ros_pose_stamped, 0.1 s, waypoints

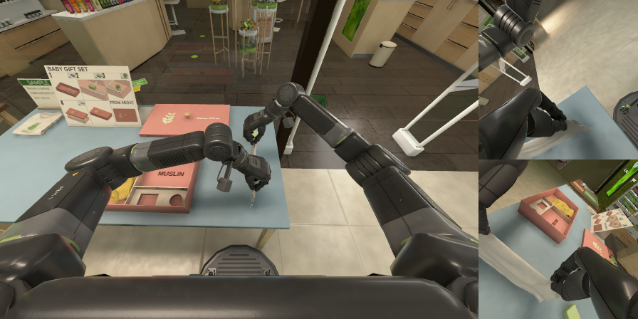R 520 -57 145, 0 0 -100, 0 100 0, 0, tips 14 39 125, 21 50 126, 5 50 125, -13 47 122, -28 49 109. L 319 -54 142, -1 1 -100, 1 100 1, 0, tips 16 -38 126, 22 -50 126, 8 -51 127, -12 -47 122, -28 -49 109. Base. Head 0 52. Camera 75 0 616, 60 0 -80, 0 -100 0
right_pose: {position: {x: 0.5196, y: -0.0566, z: 0.1451}, orientation: {x: -0.001, y: 1.000, z: 0.002, w: 0.001}}
right_gripper: {position: 0.0000}
right_thumb: {thumb_x: 0.0140, thumb_y: 0.0388, thumb_z: 0.1246}
right_index: {index_x: 0.0206, index_y: 0.0499, index_z: 0.1255}
right_middle: {middle_x: 0.0051, middle_y: 0.0502, middle_z: 0.1251}
right_ring: {ring_x: -0.0126, ring_y: 0.0466, ring_z: 0.1220}
right_little: {little_x: -0.0279, little_y: 0.0492, little_z: 0.1091}
left_pose: {position: {x: 0.3191, y: -0.0540, z: 0.1419}, orientation: {x: -0.003, y: -1.000, z: -0.004, w: 0.004}}
left_gripper: {position: 0.0000}
left_thumb: {thumb_x: 0.0161, thumb_y: -0.0382, thumb_z: 0.1263}
left_index: {index_x: 0.0220, index_y: -0.0503, index_z: 0.1256}
left_middle: {middle_x: 0.0084, middle_y: -0.0512, middle_z: 0.1271}
left_ring: {ring_x: -0.0122, ring_y: -0.0473, ring_z: 0.1219}
left_little: {little_x: -0.0279, little_y: -0.0492, little_z: 0.1092}
base: {forward: 0.0000, left: 0.0000, turn_left: 0.000}
head: {pan: -0.002, tilt: 0.909}

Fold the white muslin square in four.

right_pose: {position: {x: 0.5194, y: -0.0572, z: 0.1446}, orientation: {x: -0.001, y: 1.000, z: 0.002, w: 0.001}}
right_gripper: {position: 0.0001}
right_thumb: {thumb_x: 0.0187, thumb_y: 0.0713, thumb_z: 0.1088}
right_index: {index_x: 0.0193, index_y: 0.0317, index_z: 0.1174}
right_middle: {middle_x: 0.0046, middle_y: 0.0427, middle_z: 0.1213}
right_ring: {ring_x: -0.0126, ring_y: 0.0470, ring_z: 0.1220}
right_little: {little_x: -0.0277, little_y: 0.0499, little_z: 0.1091}
left_pose: {position: {x: 0.3198, y: -0.0547, z: 0.1421}, orientation: {x: -0.003, y: -1.000, z: -0.004, w: 0.004}}
left_thumb: {thumb_x: 0.0187, thumb_y: -0.0769, thumb_z: 0.1085}
left_index: {index_x: 0.0189, index_y: -0.0323, index_z: 0.1176}
left_middle: {middle_x: 0.0051, middle_y: -0.0391, middle_z: 0.1206}
left_ring: {ring_x: -0.0122, ring_y: -0.0480, ring_z: 0.1219}
left_little: {little_x: -0.0277, little_y: -0.0495, little_z: 0.1092}
base: {forward: 0.0001, left: -0.0007, turn_left: 0.000}
head: {pan: 0.002, tilt: 0.907}
